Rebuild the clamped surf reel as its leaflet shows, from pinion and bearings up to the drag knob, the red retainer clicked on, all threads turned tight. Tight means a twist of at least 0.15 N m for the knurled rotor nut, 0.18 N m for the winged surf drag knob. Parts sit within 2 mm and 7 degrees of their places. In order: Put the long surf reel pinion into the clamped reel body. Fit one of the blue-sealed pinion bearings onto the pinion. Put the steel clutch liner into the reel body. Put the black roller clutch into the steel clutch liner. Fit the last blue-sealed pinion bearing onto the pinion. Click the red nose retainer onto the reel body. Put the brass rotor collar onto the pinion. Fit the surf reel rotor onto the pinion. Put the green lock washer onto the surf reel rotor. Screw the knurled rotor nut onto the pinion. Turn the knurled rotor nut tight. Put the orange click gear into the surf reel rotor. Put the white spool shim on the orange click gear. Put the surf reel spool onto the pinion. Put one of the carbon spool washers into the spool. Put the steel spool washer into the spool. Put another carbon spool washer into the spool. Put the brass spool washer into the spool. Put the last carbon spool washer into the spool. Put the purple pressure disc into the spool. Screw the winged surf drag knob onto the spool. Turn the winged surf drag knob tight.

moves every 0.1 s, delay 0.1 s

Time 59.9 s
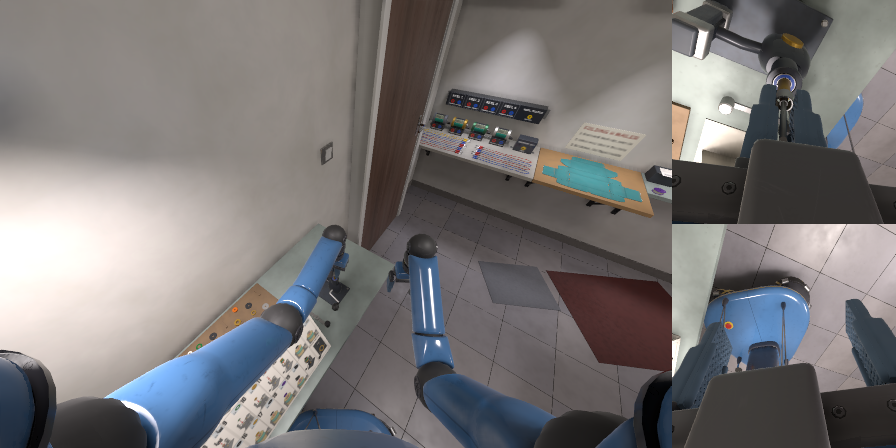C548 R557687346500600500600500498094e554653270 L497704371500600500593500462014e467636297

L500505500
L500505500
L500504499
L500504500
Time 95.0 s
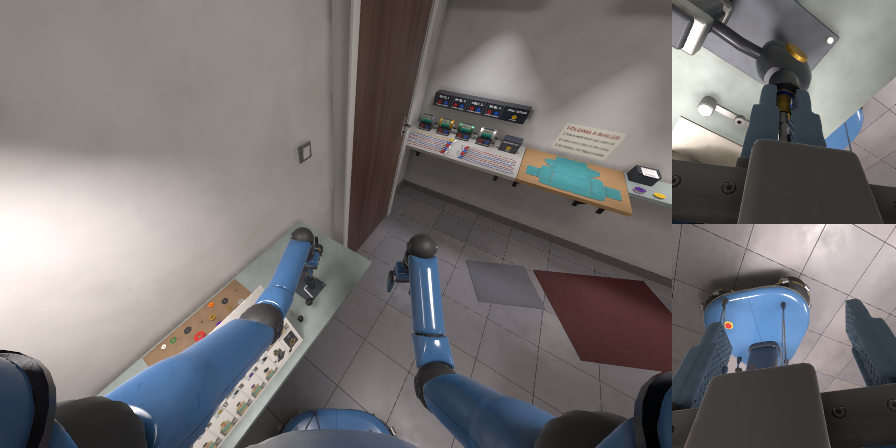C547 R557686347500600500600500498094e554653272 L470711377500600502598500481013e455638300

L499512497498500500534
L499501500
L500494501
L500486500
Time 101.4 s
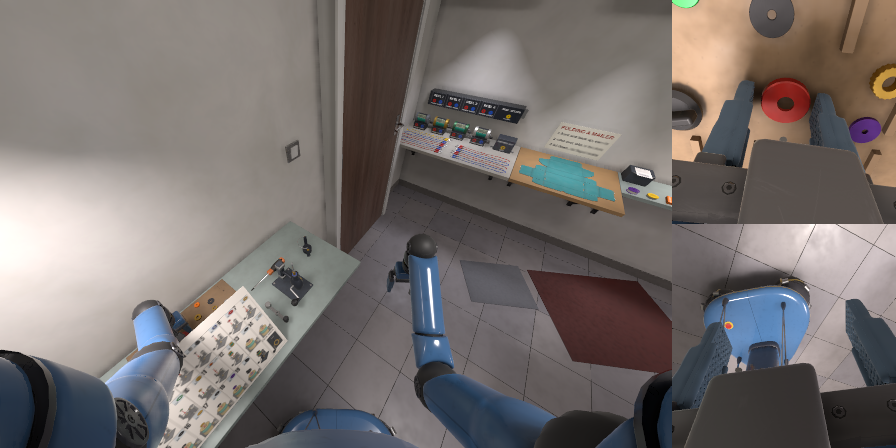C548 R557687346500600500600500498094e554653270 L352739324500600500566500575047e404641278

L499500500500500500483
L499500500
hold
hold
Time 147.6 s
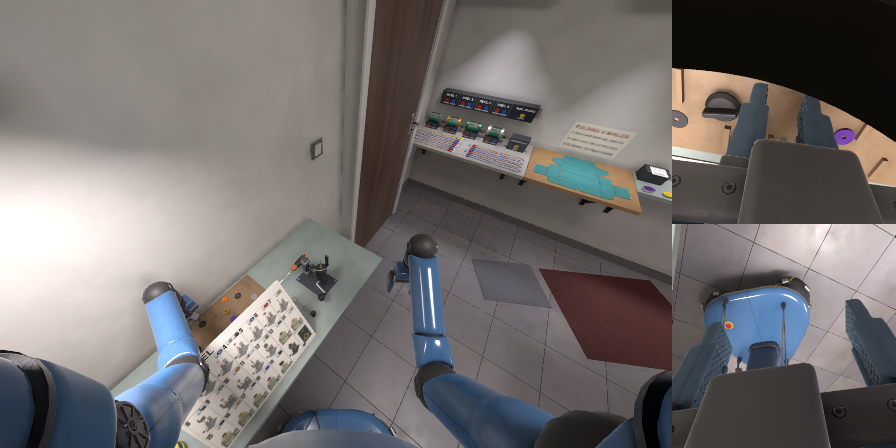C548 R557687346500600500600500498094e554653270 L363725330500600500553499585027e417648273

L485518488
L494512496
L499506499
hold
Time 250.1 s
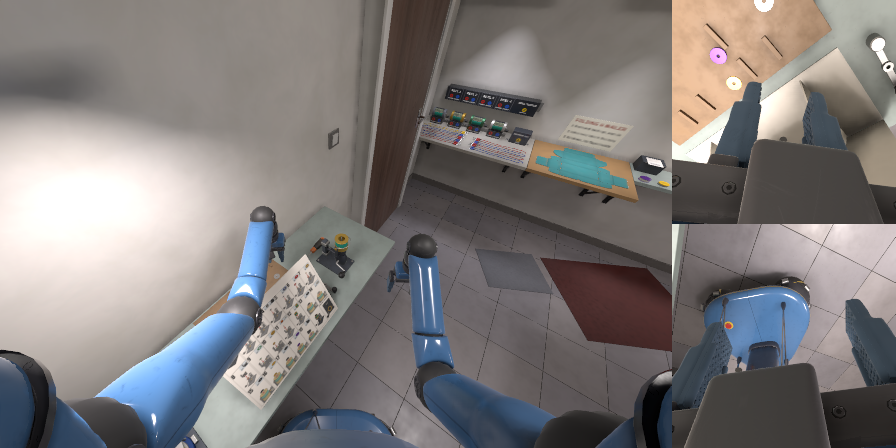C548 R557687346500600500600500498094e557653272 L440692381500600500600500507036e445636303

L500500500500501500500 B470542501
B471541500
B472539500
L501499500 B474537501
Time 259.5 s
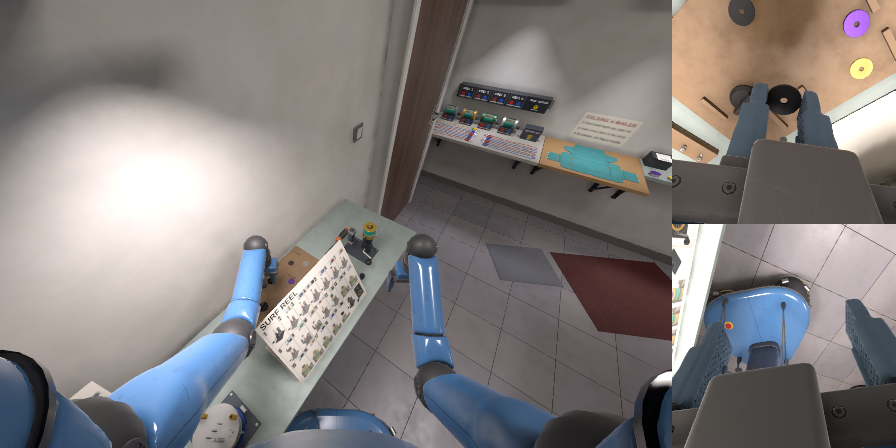C548 R558687346500600500600500498094e554653270 L432715370500600500600500508026e440644291

B532469501
B533468500
B533468500
B534468500
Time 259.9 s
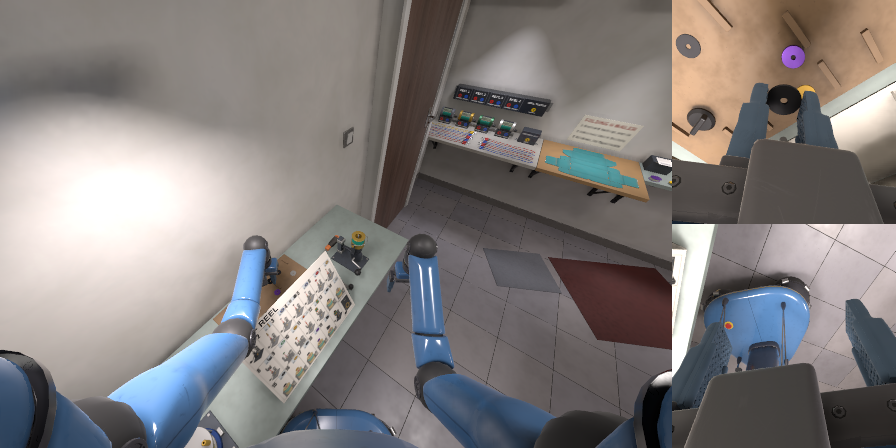C548 R557687346500600500600500498094e554653270 L432715370500600500600500508026e440644291

B533468500
B532469500
B530470500
B529472500
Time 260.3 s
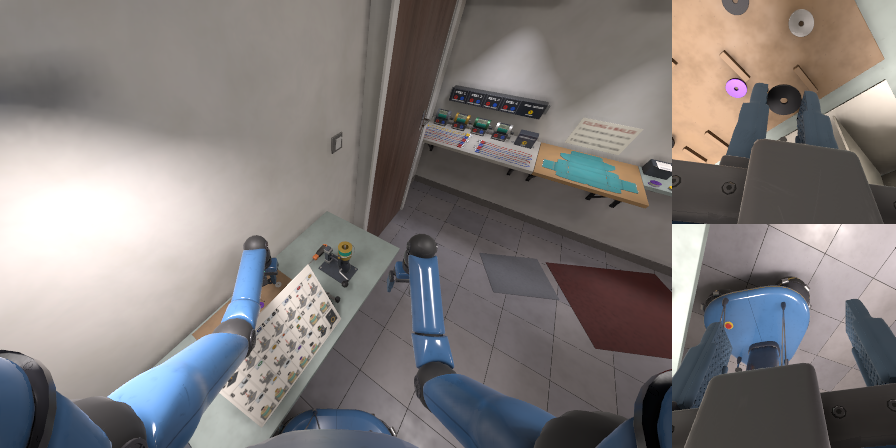C548 R557687346500600500600500498094e554653270 L431715369500600500600500508026e439644291

B526475501
B523478501
B520480500
B517483500
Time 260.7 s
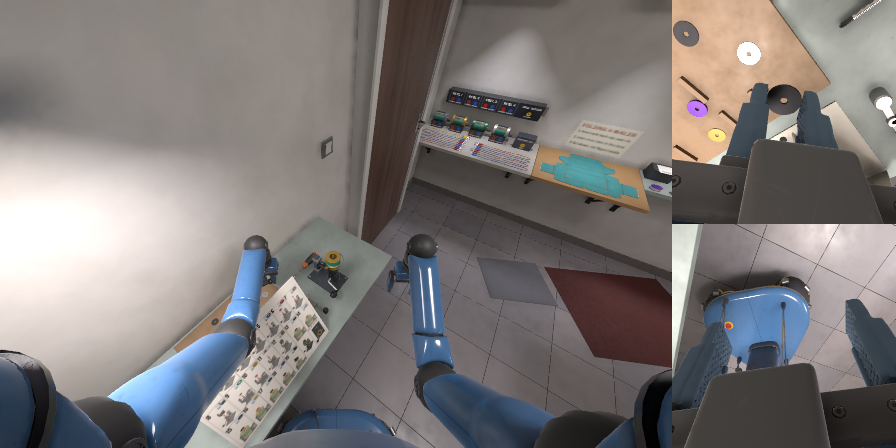C548 R557687346500600500600500498094e553653270 L431715369500600500600500508026e439644291

B513487500
B510491500
B506495500
hold
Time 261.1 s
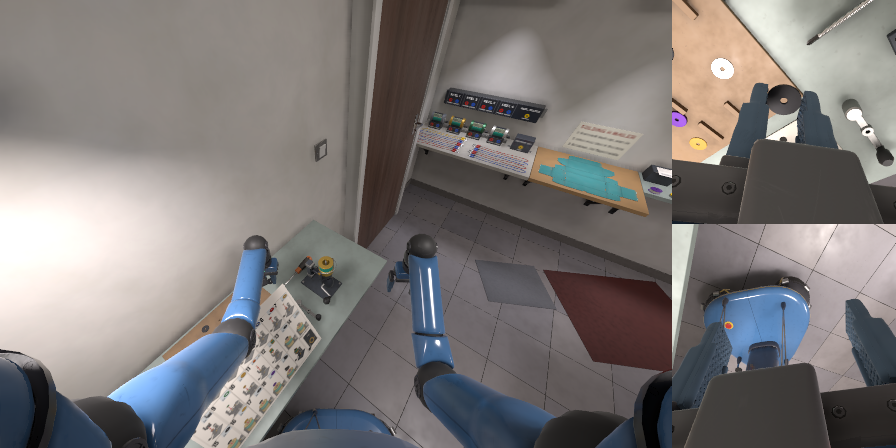C548 R557687346500600500600500498094e553653270 L431715369500600500600500508026e439644291

hold
hold
hold
hold
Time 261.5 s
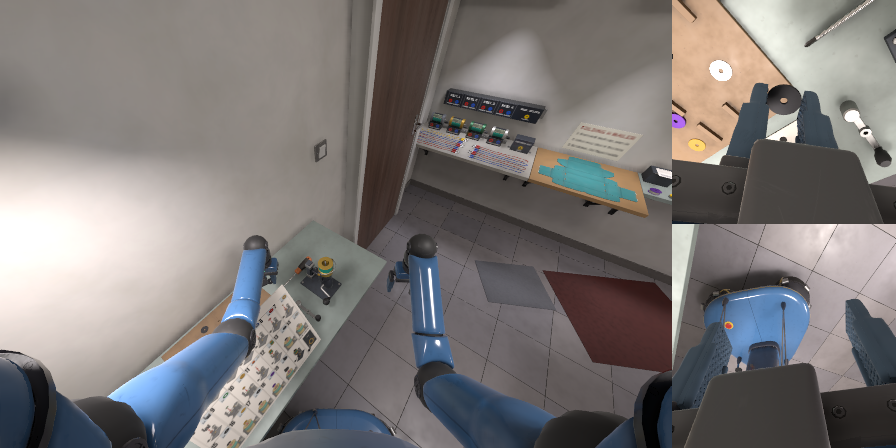C548 R558687346500600500600500498094e554653270 L432715370500600500600500508026e440644291

hold
hold
hold
hold
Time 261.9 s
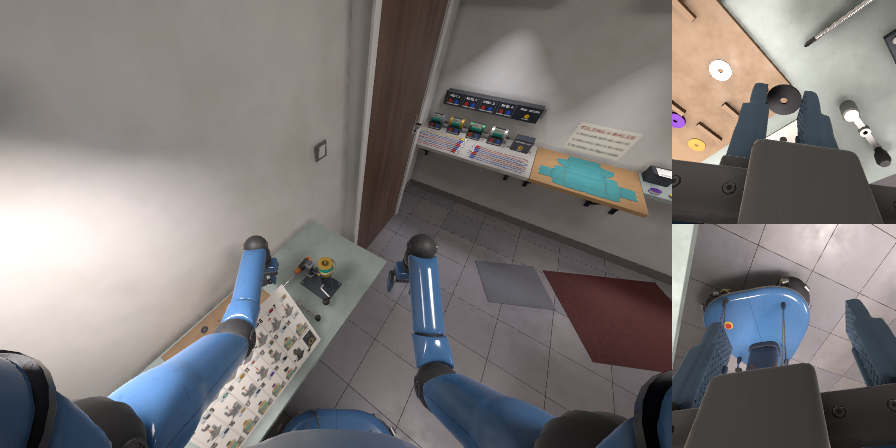C548 R557687346500600500600500498094e554653270 L431715369500600500600500508026e439644291

L503496502
L507492506500501500500
L514485512500503500500
L522479518500505500500
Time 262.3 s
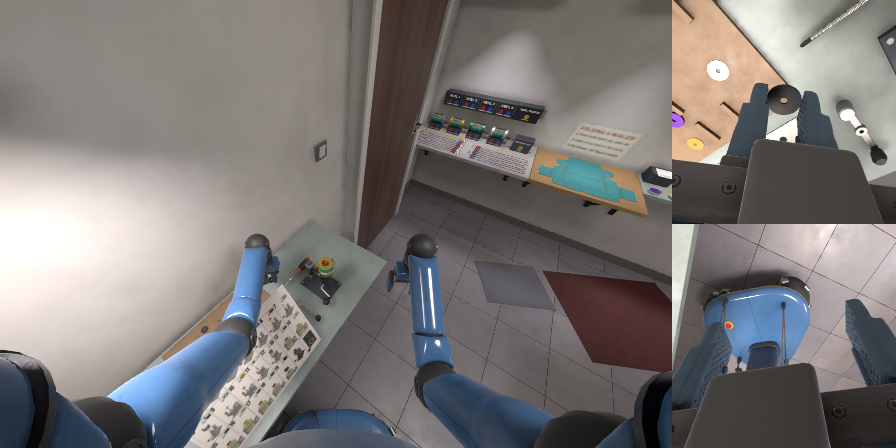C548 R558687346500600500600500498094e554653270 L433714371500600500600500507026e441643292

L531472521500509500500
L537467521500511500500
L540467515500511500500
L541469507500511500500
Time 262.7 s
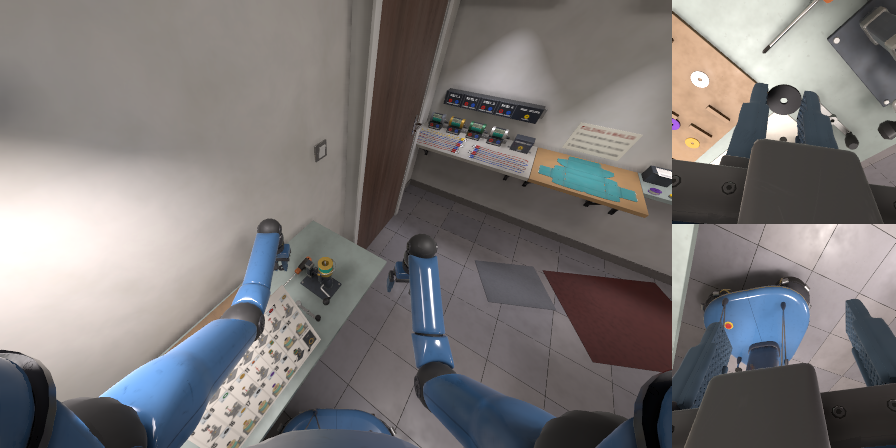C548 R557687346500600500600500498094e554653270 L446702379500600500600500495026e445638299

L544471499500512499500
L548474494500512499500
L551482491500510500500
L552489490500509500500
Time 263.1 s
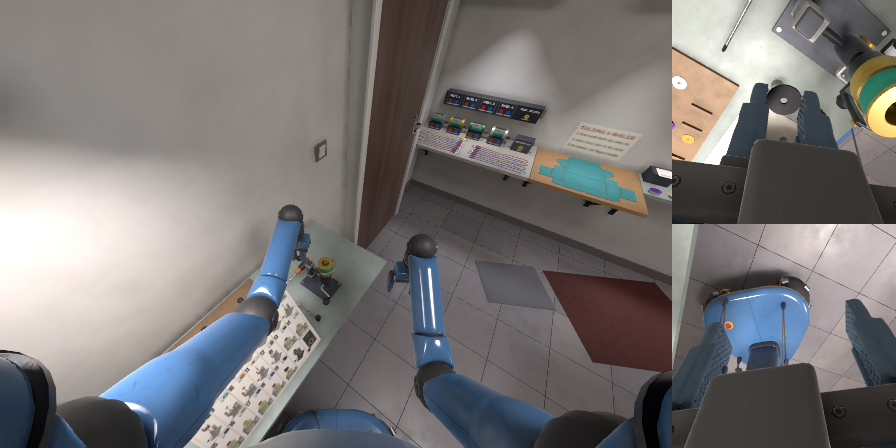C548 R557687346500600500600500498094e554653270 L466689380500600500597500477026e454636301

L545496491
L534501493
L520505496
L509506498
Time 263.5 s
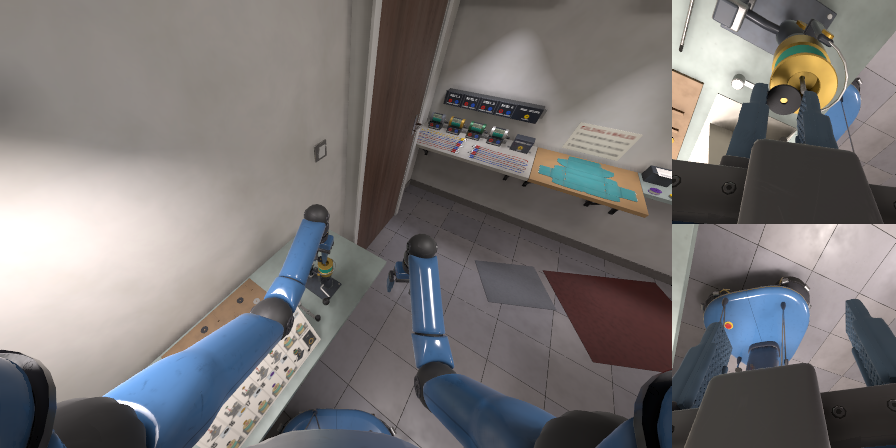C548 R557687346500600500600500498094e554653270 L485687376500600500595500469026e462635300

L503504499500501500500
hold
hold
hold
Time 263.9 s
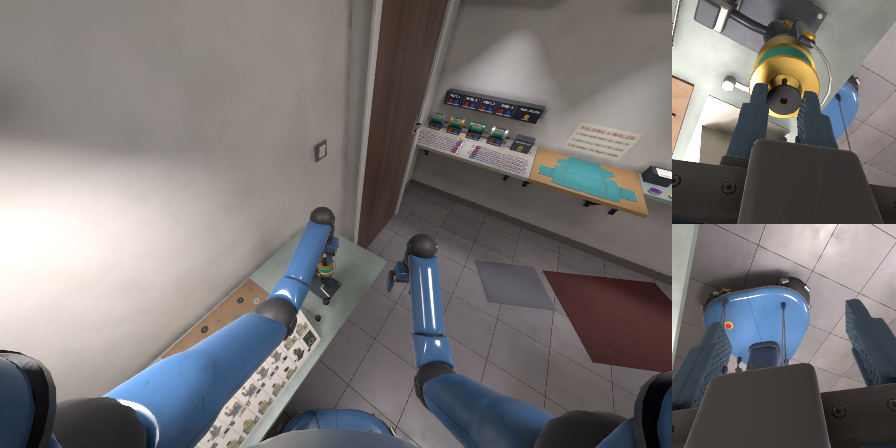C548 R557687346500600500600500498094e554653270 L488688376500600500595500468026e464635300

hold
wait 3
L499500500
hold
L500502500
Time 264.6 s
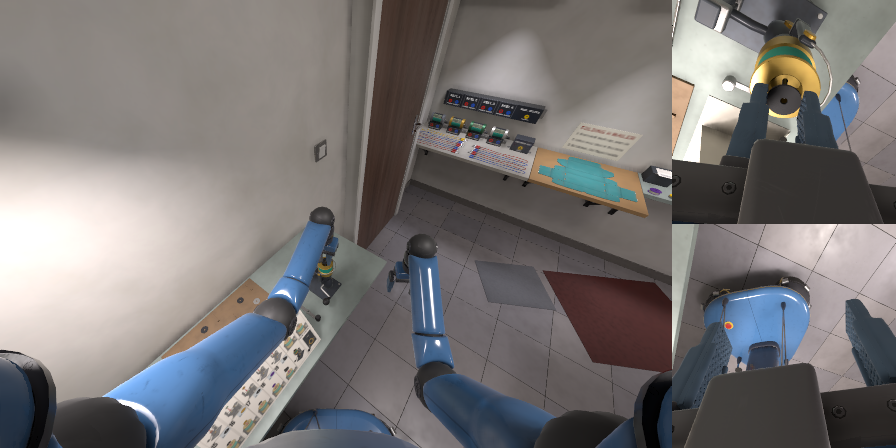C548 R557687346500600500600500498094e554653270 L488689376500600500595500469026e464635300

L500503500
L500503500
L500503500
L500504500
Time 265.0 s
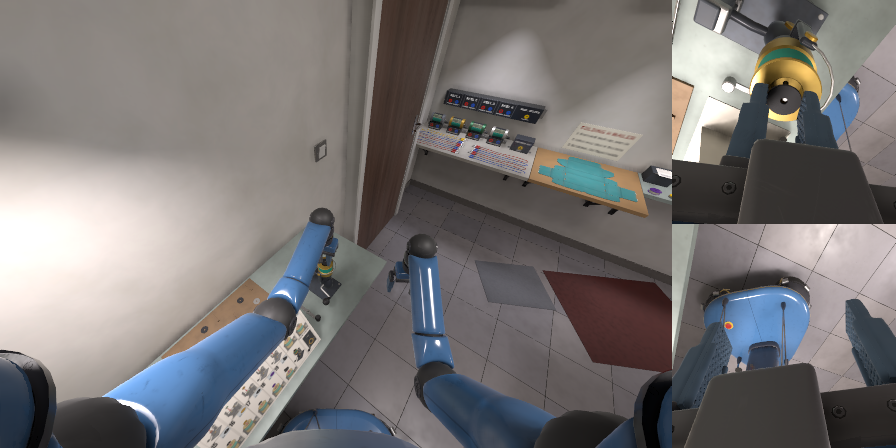C548 R557687346500600500600500498094e554653270 L488690376500600500595500469026e463635300

L500505500
L500503500
L500501500
hold
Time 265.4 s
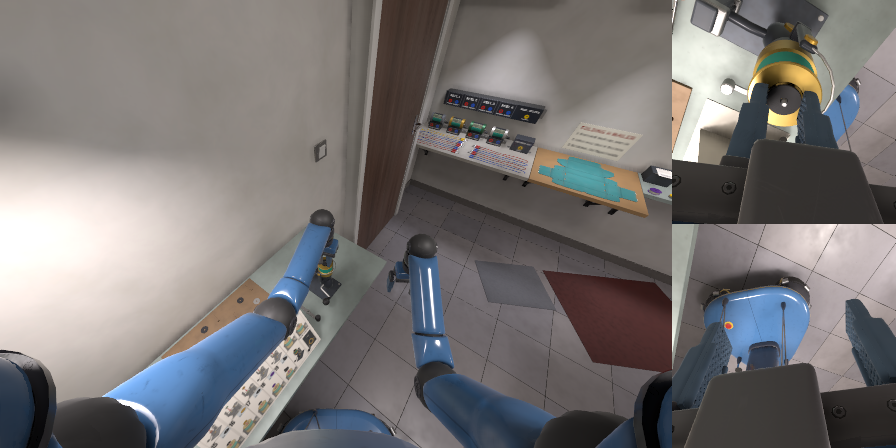C548 R557687346500600500600500498094e554653270 L488691376500600500595500469026e464635300

hold
L499500500500500500510
L499500500500500500508
hold
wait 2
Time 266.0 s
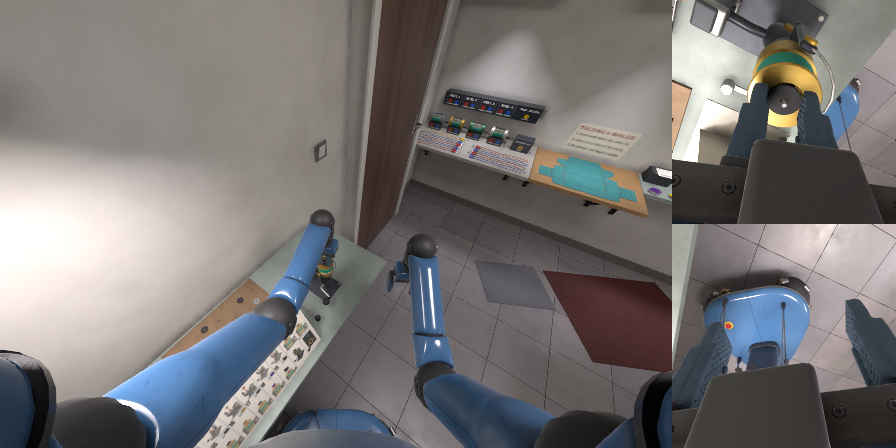C548 R557687346500600500600500498094e554653270 L488691376500600500595500469027e463635300

hold
hold
L501499499
hold
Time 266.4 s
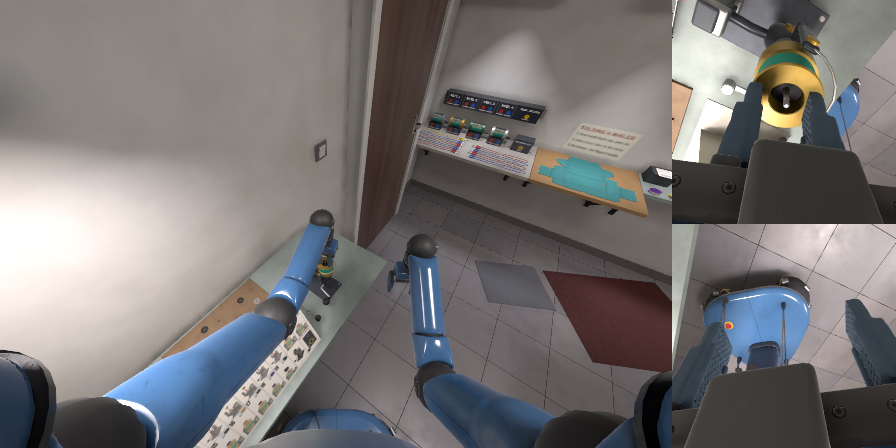C548 R557687346500600500600500498094e554653270 L488692376500600500595500469034e464635300

hold
hold
L500494500
L498489500
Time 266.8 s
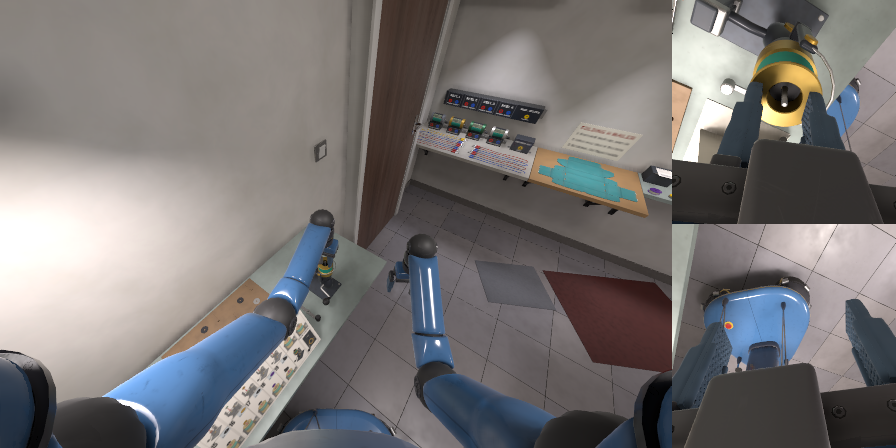C548 R557687346500600500600500498094e554653270 L488691376500600500595500469034e463635300

L492486500500499500500
L484487501
L470493502500497500500
L457501502500494500500
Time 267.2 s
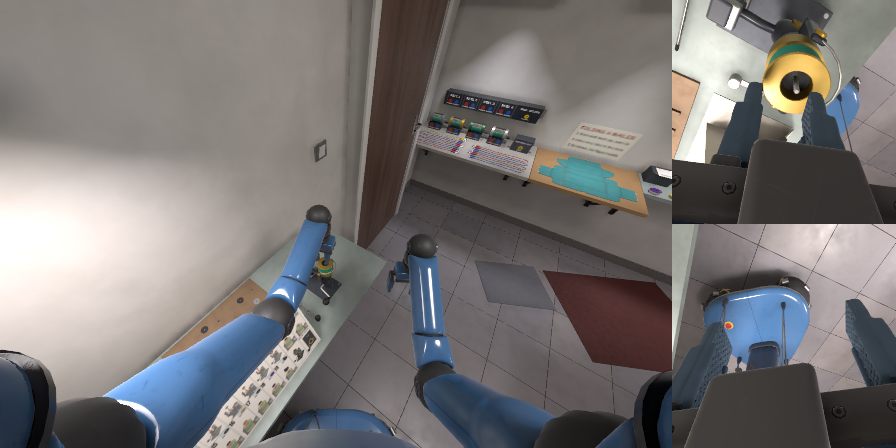C548 R557687346500600500600500498094e554653270 L484686376500600500595500469034e462635300

L448511503500491500500
L443520503500488500500
L443528502500487500500
L446532501500488500500
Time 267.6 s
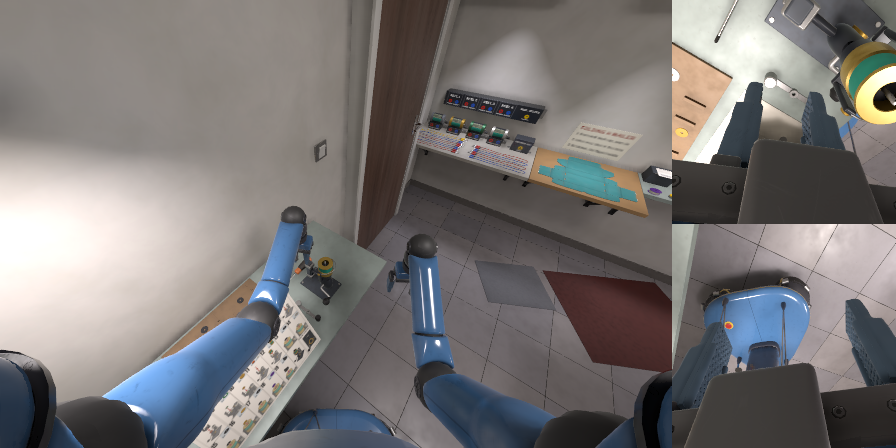C548 R557687346500600500600500498094e554653270 L462691378500600500598500483034e452638299

L448534496500488500500
L450535491500488500500
L452535484500488501500
L454535478500488501500
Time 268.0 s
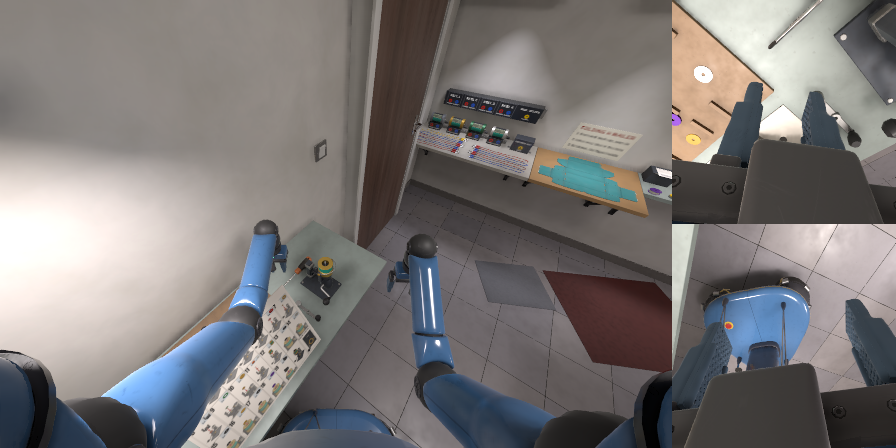C548 R557687346500600500600500498094e554653270 L439706376501600499600499501034e442640297

L458536473500488500500
L463535472501490500500
L471532476501493501500
L480529483500496501500
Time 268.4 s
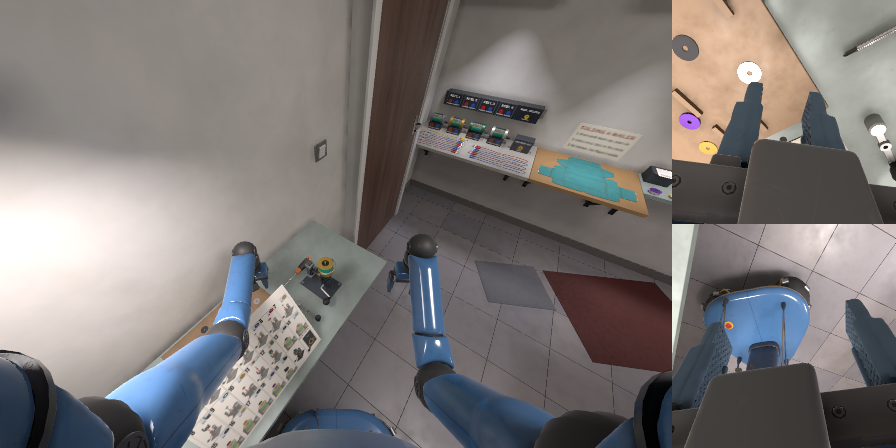C548 R557687346500600500600500498094e554653270 L420722365501600500598499519034e435645289

L489522491
L496514496
L499506499
L500501500
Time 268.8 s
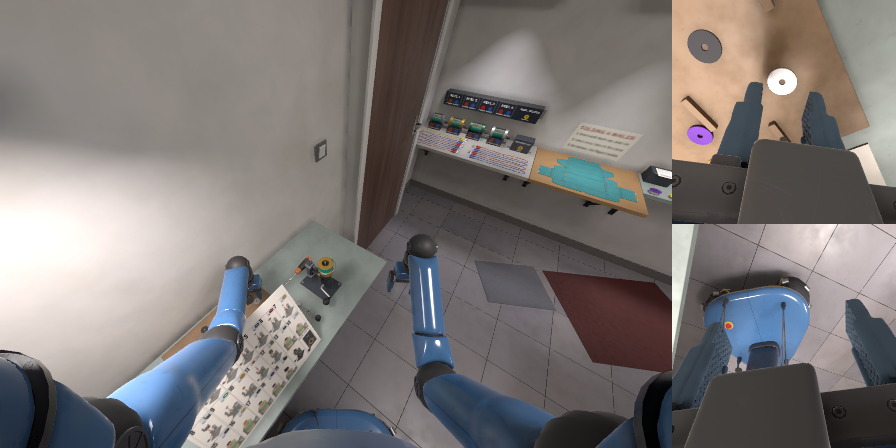C548 R557687346500600500600500498094e554653270 L414732360500600500597500523034e433645288

hold
hold
L500503500
L500508500
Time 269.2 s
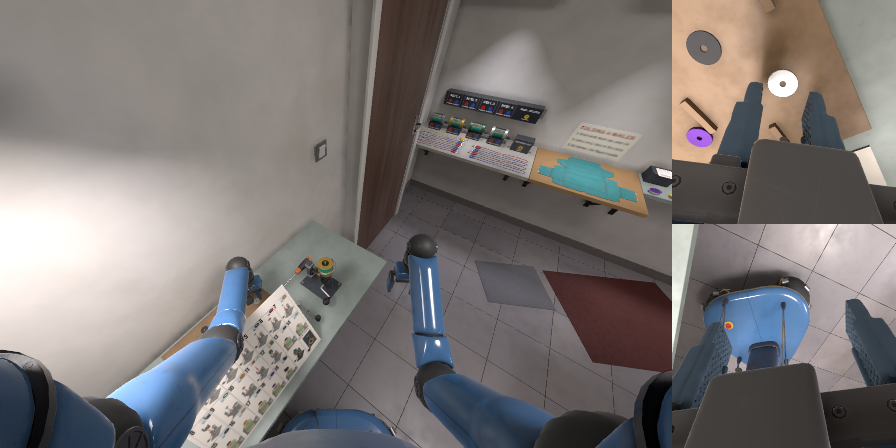C548 R557687346500600500600500498094e554653270 L414733360500600500597500522034e433645288

L499513500
L499516500
L499513500
L499507500
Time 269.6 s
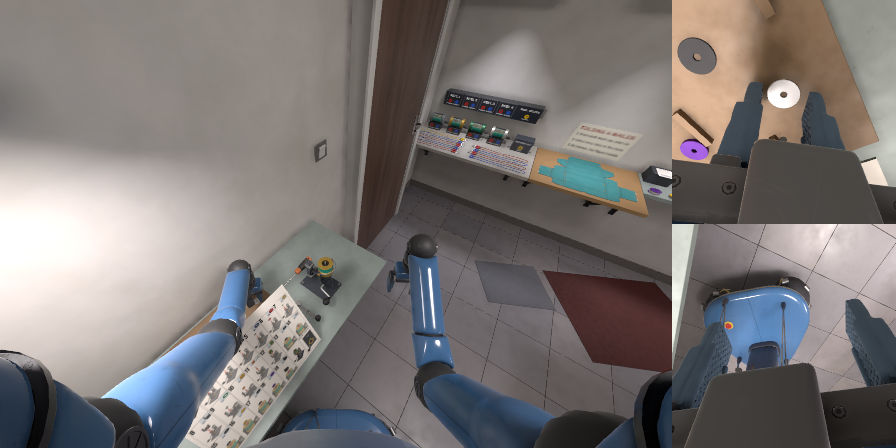C548 R557687346500600500600500498094e554653270 L414738360500600500597500522034e432642291

L500503500
hold
hold
hold
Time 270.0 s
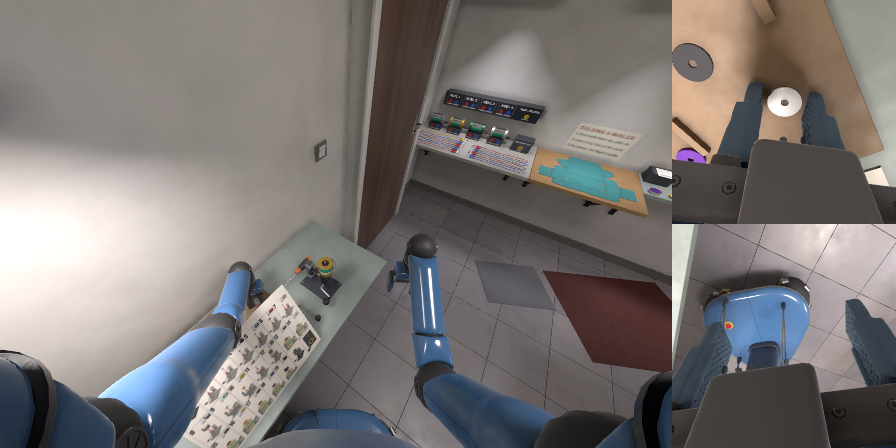C548 R557687346500600500600500498094e554653271 L413740360500600500597500522034e431641294

L500501500500500500486
hold
hold
hold
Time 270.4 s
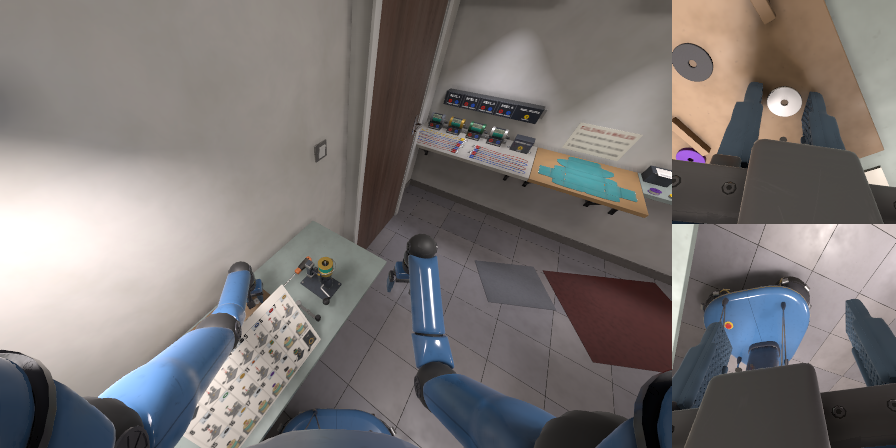C548 R557687346500600500600500498094e554653271 L413740360500600500597500522034e431641294

hold
hold
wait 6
L500495500
L501488500
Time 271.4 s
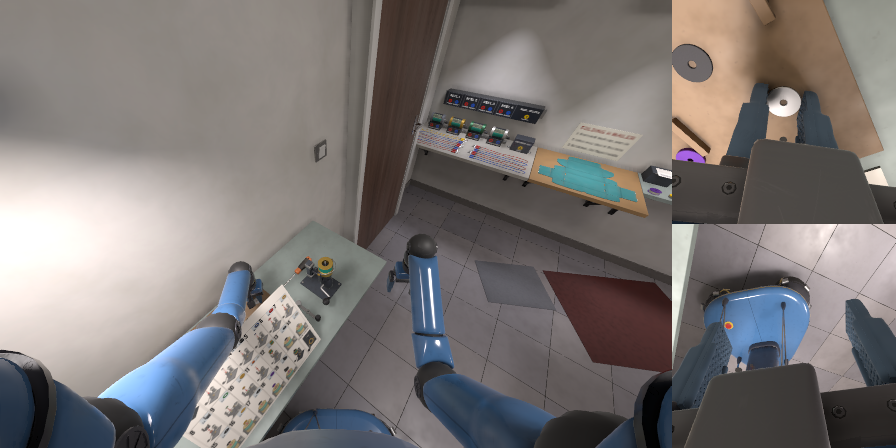C548 R557687346500600500600500498094e554653270 L413740360500600500597500522026e431641294

L503477502
L508468505500501500500
L518461514500505500500
L529458522500509500500
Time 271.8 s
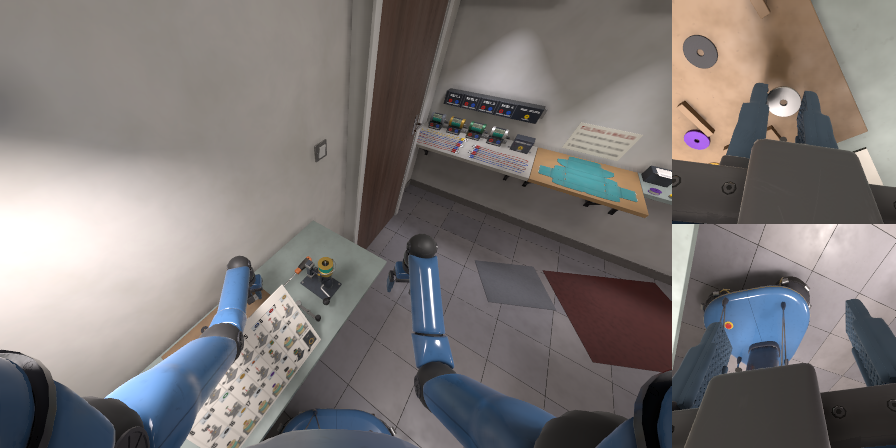C548 R557687346500600500600500498094e554653270 L415731361500600500598500522026e433645288

L536460527499511500500
L541463529499512500500
L544463524500513499500
L547463517500513499500
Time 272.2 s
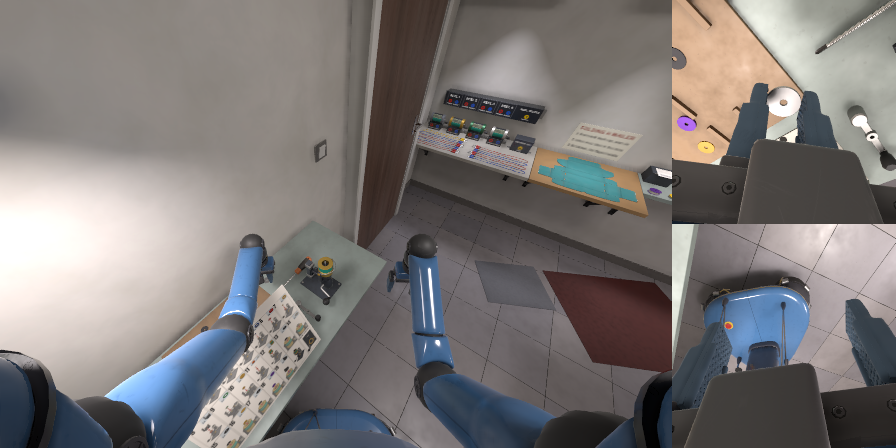C548 R557687346500600500600500498094e554653270 L430713373500600500600501506026e439642294

L550464510500513500500
L551465504500512500500
L552466500500512499500
L553470499500512499500
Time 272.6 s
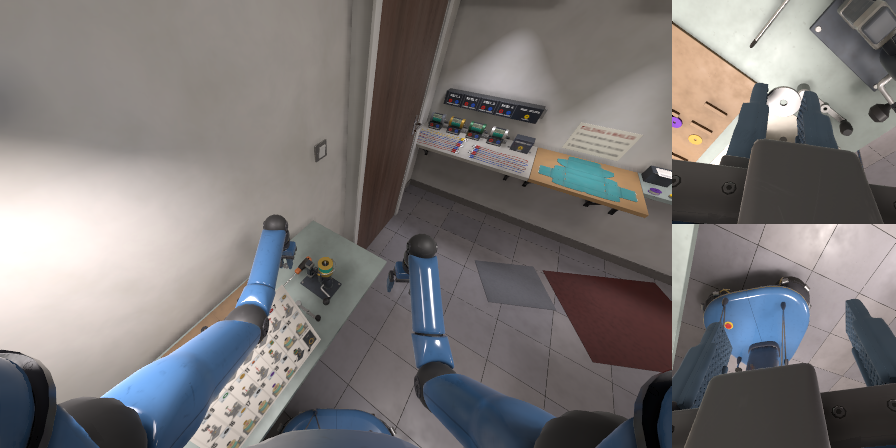C548 R557687346500600500600500498094e554653270 L452697378500600500599500486026e448639298

L555478498500511500500
L555486497500508500500
L547494498500504500500
L537501498
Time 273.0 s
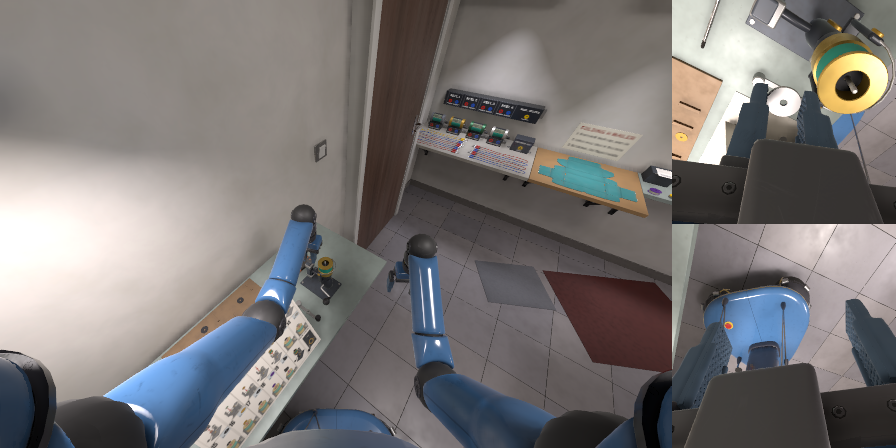C548 R557687346500600500600500498094e554653270 L477686377500600500596500470026e458637299

L523505499
L510506499500500499500
L503504500
hold
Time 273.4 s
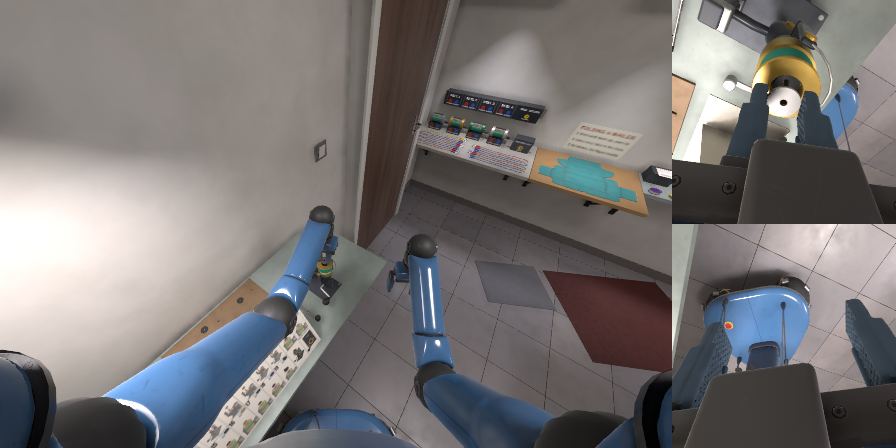C548 R557687346500600500600500498094e554653270 L488688376500600500595500469026e463635300

hold
hold
L500500499
L500501499
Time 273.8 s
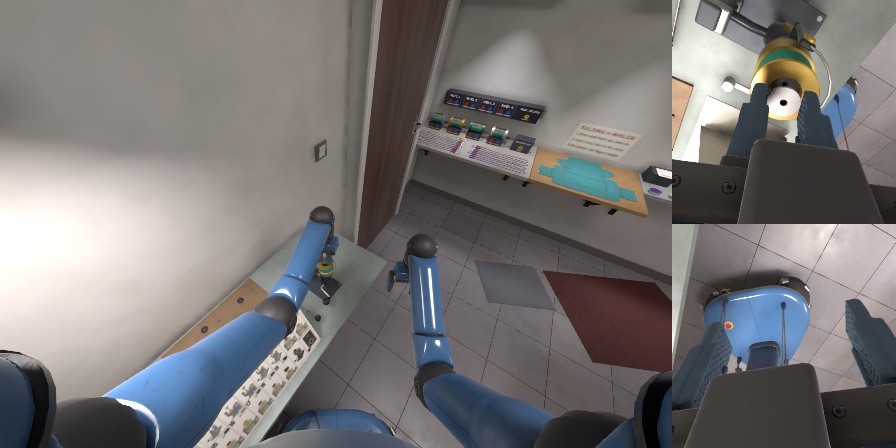C548 R557687346500600500600500498094e554653270 L488688376500600500595500470026e464634300

L500502499
L500502499
L500503500
L500504500
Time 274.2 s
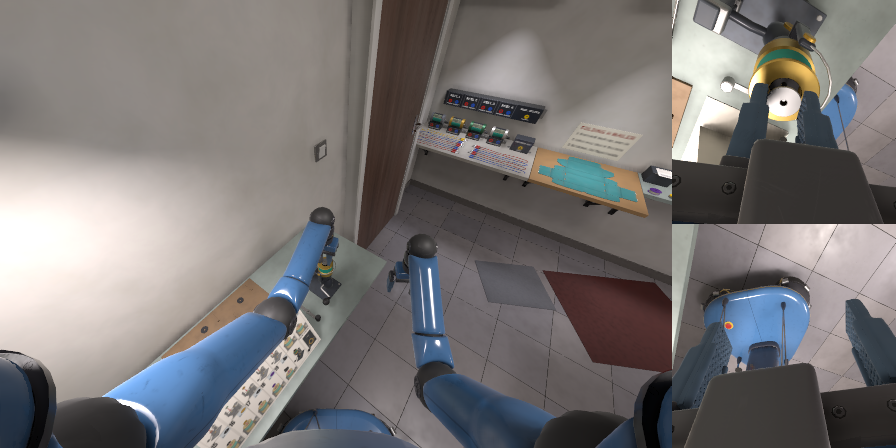C548 R557687346500600500600500498094e554653270 L488689376500600500595500470026e464635300

L500503500
L500504500
L500503500
L500501499
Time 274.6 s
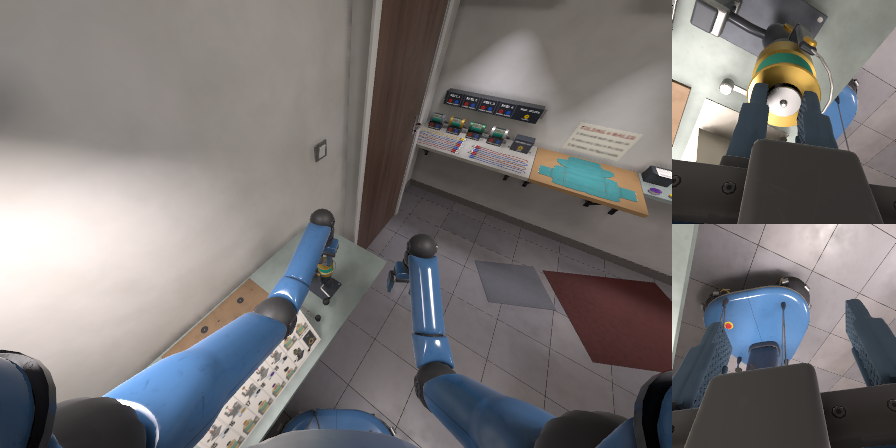C548 R557687346500600500600500498094e554653270 L488691376500600500595500470026e464635300

L500500499
hold
hold
L500500500500500500510
L500500500500500500508
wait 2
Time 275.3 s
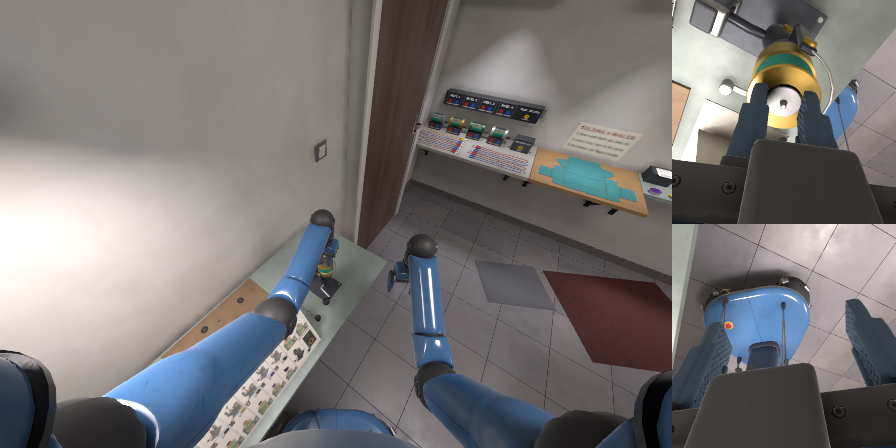C548 R557687346500600500600500498094e554653270 L488692376500600500595500470026e464635300

hold
hold
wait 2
L500494499
L498488499
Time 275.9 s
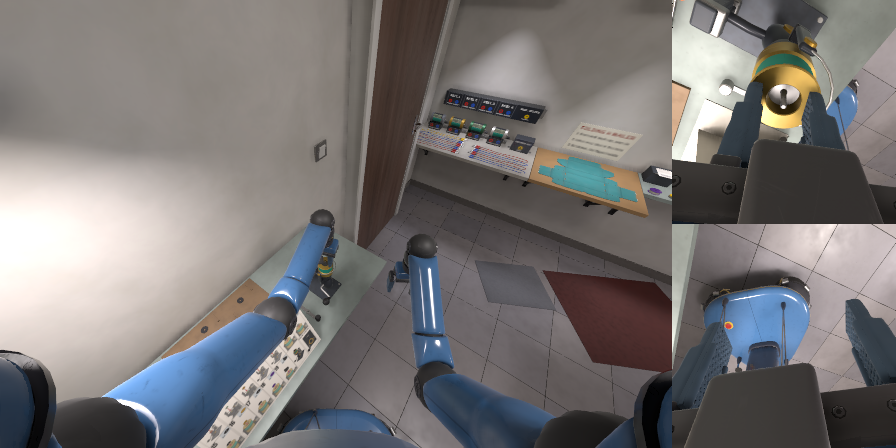C548 R557687346500600500600500498094e554653270 L488691376500600500595500470034e464635300

L492486498
L483487497499499500500
L469493495499496500500
L455500493500492500500
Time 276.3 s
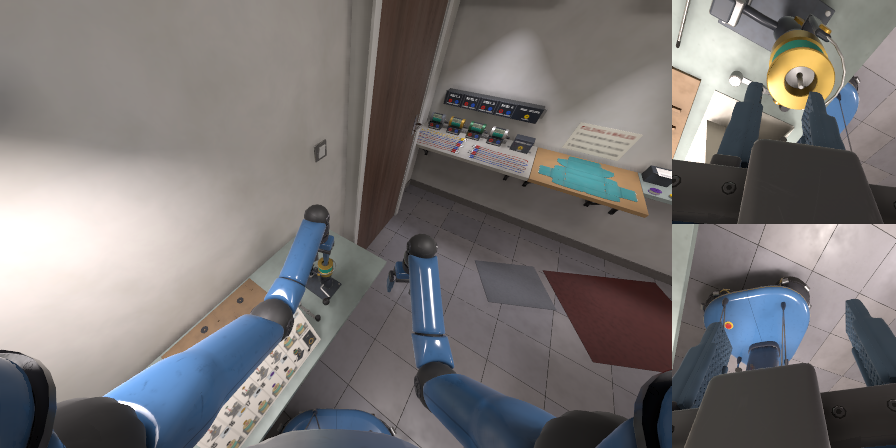C548 R557687346500600500600500498094e554653270 L483686375500600500596500471034e462636299

L445508491500487500500
L441514490500484500500
L440518489500482500500
L441521489500481501500
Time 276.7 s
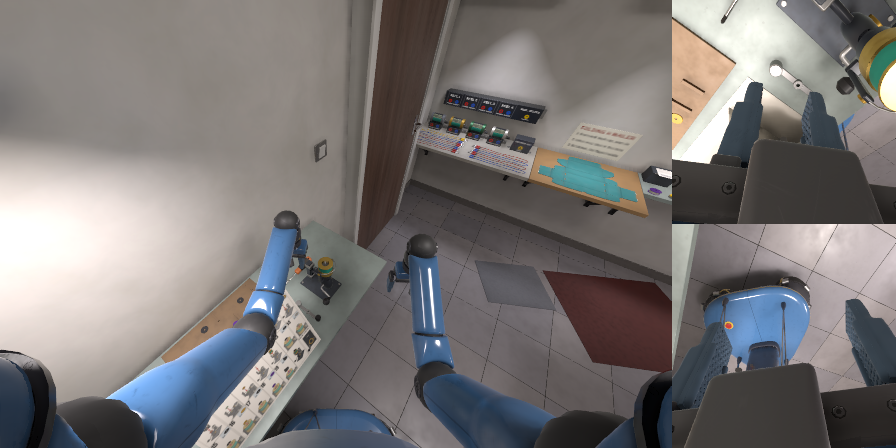C548 R557687346500600500600500498094e554653270 L458690371501600500600499491034e451642294

L441522489500481501500
L441522488500481500500
L442521486500481500500
L443521483500481501500
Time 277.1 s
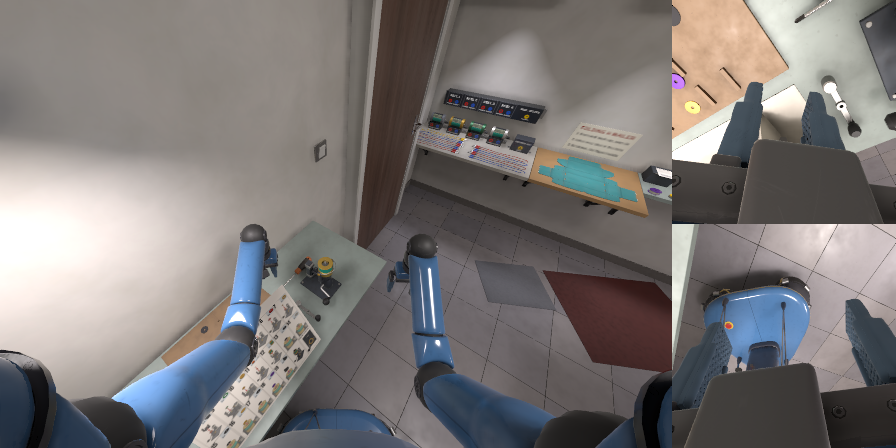C548 R557687346500600500600500498094e554653270 L432700366501600500598499521034e441646288

L445522479500481501500
L446522476500481501500
L447521473500481501500
L449521470500481500500
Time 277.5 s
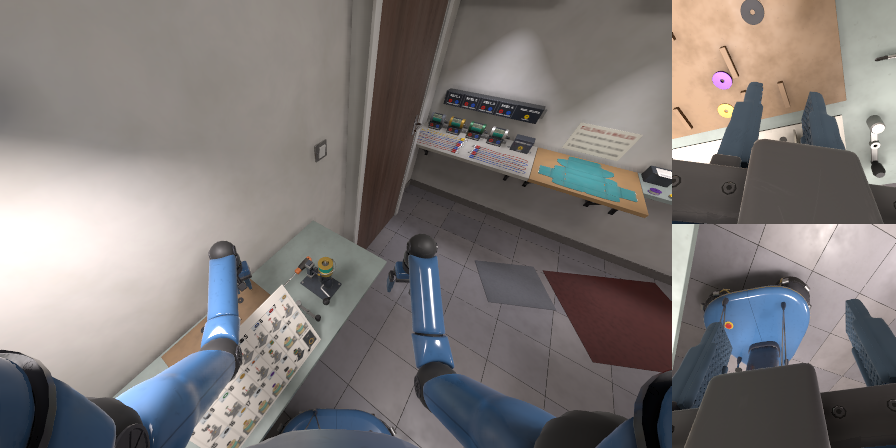C548 R557687346500600500600500498094e554653270 L407710357500600500587500549034e433648282

L450521467500481500500
L451522465500481501500
L453522466500483501500
L456522468500486501500
